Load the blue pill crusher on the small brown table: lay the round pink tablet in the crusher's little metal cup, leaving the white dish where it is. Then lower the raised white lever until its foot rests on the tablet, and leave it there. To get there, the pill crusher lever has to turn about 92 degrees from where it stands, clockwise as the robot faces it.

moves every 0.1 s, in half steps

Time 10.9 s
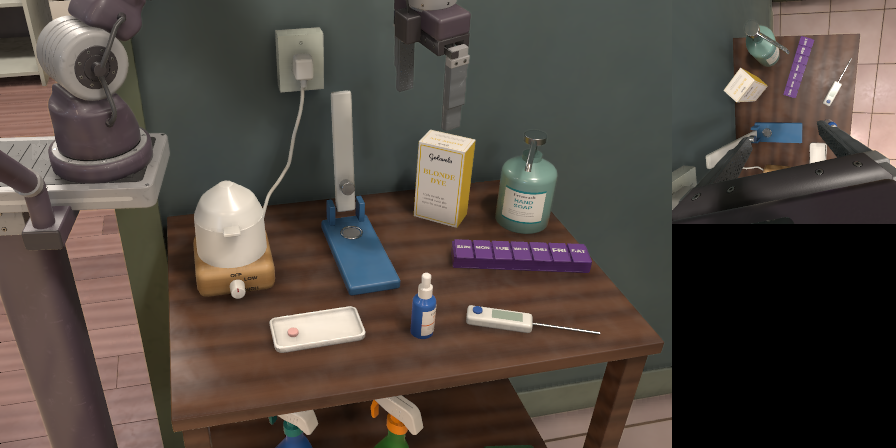C534 R531604477504599512544509411110e472517485

R500500500500500500460
R502504496500496500460
R504508489497492500460
R506518478496484498500
R506530465493474498500
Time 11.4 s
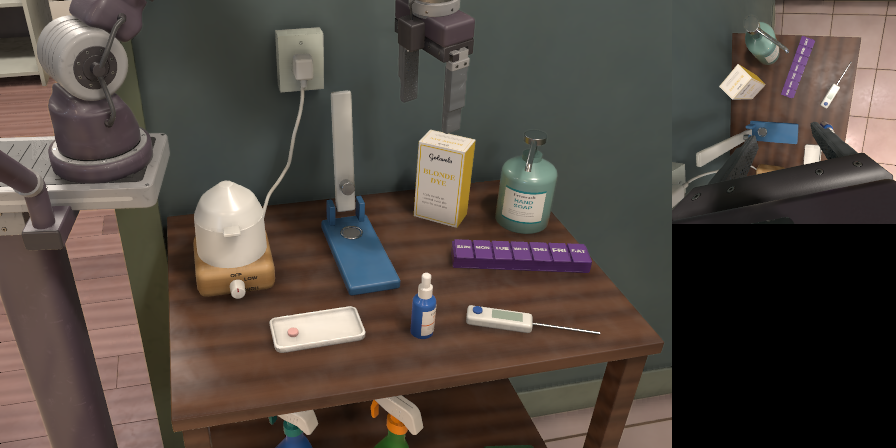C534 R532607474504599510551507414078e474517484

R502538456493466498460
R497540452492464499460
R488542454490464497472
R482542453490462497500
R472542453492462499500
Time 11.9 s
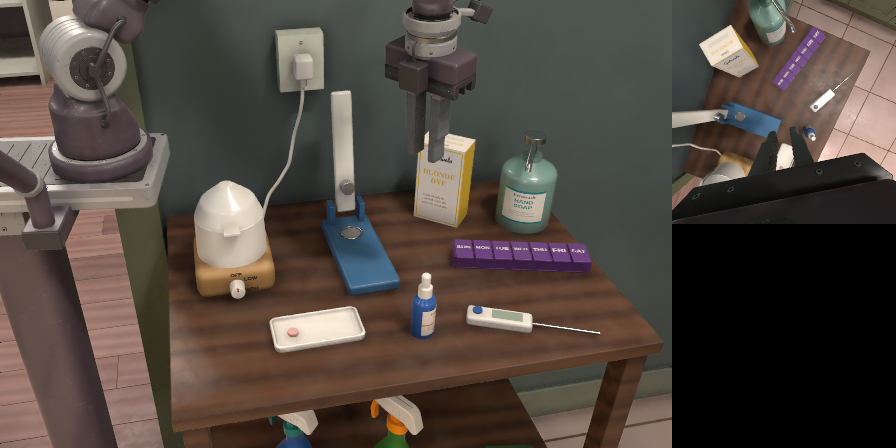C534 R530617462503600504576500435022e478519481

R464542452492462499500
R458542454490462500500
R451540455490462500500
R443542455491462502500
R439544456491462502500
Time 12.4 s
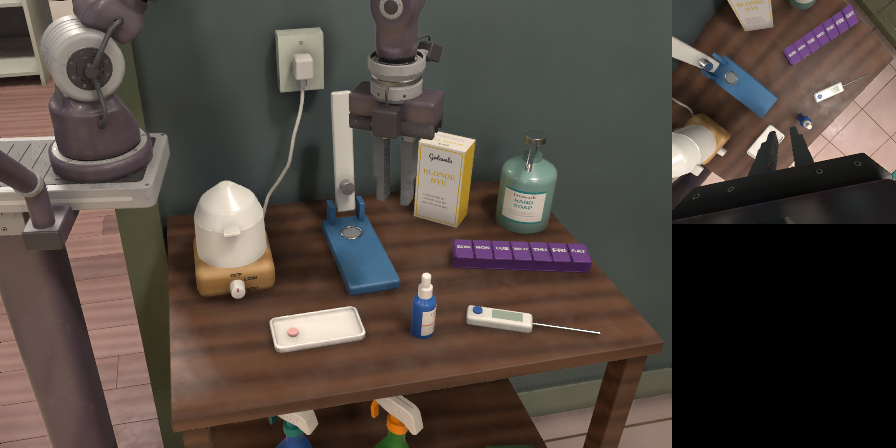C534 R518628451503600498593496463022e479518476

R433552458492462503500
R428558461492464503500
R428562464492466503500
R427566467491468504500
R431568472492470503500
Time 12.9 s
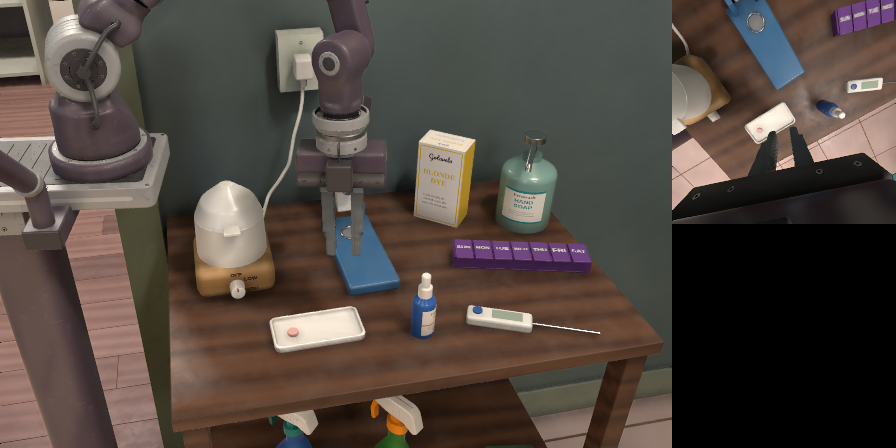C534 R500643442502600492600497493022e483520469

R434570475494474505500
R439572479495478504500
R444576485497480502500
R454570489497484502500
R465560494498488501500
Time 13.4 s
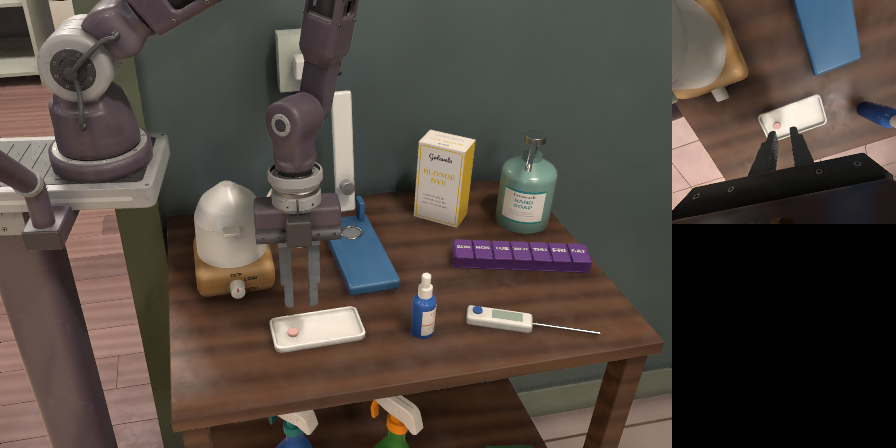C534 R486662438502599489599500511022e496534454

R478544494498492501500
R486530495
R496516498
R497510500500500500500
hold
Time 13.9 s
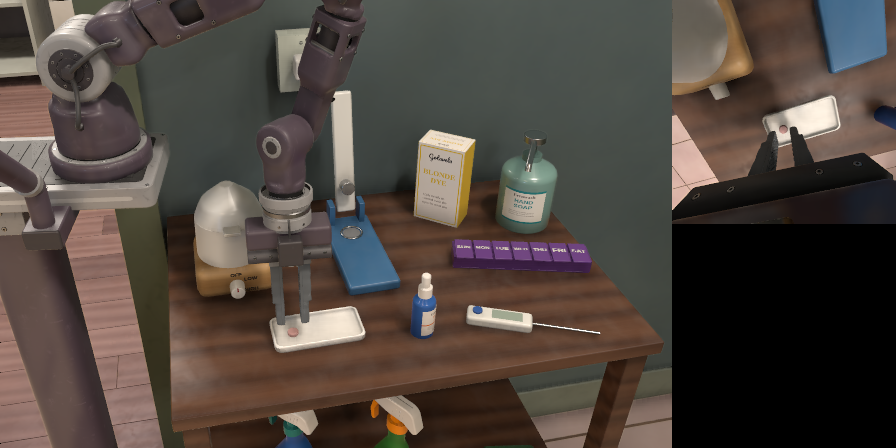C534 R483668437502599488599500514022e500542450

R500502500
hold
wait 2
R500506500
R499514498
R500522497
